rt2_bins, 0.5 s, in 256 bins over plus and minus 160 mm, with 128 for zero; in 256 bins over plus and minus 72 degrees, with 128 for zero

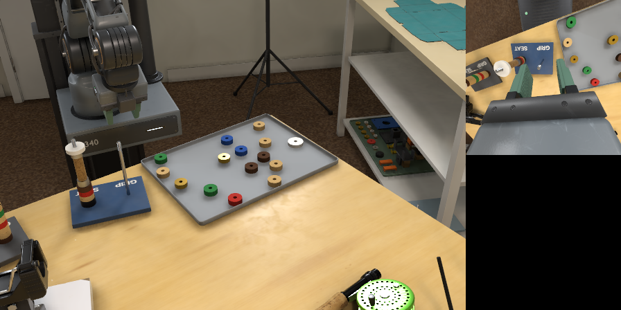R 413 15 224, -44 -4 -90, -8 100 0, 44. Base. Camera 1396 -93 729, -79 28 -55, 36 93 -4

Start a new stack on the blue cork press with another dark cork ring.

0 133 205 97 129 114 204 135 128 128 128
